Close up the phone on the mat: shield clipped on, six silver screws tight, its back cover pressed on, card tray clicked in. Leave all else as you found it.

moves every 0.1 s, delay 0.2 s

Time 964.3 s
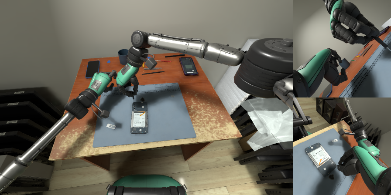C552 R486599331521598496410517461000t516537624i521550622m504548619r491533567l481534562e563536298 L463605355525564573463576446010t517471607i518435608m507456574r490459565l479460559e403586234 E500544

R500500501500513500500
R500500501500516500500
R500500501500518500500e511494499
R500500501500518500500
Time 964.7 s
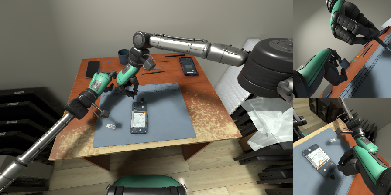C552 R486599332520598492404518479000t516537624i521550622m504548619r491533567l481534562e567536297 L463605355525564573463576446010t517471607i518435608m507456574r490459565l479460559e403586234 E500544

R500500501500518500500
R500501500500517500500
R500500501500515500500
R500499500500511500500
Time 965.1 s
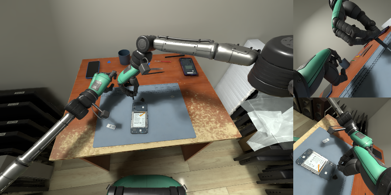C552 R486600332518598488402518500000t516537624i521550622m504548619r491533567l481534562e571534297 L463605356525564573463576446010t517471607i518435608m507456574r490459565l479460559e403586234 E500544

R501499500500507500500
hold
hold
hold
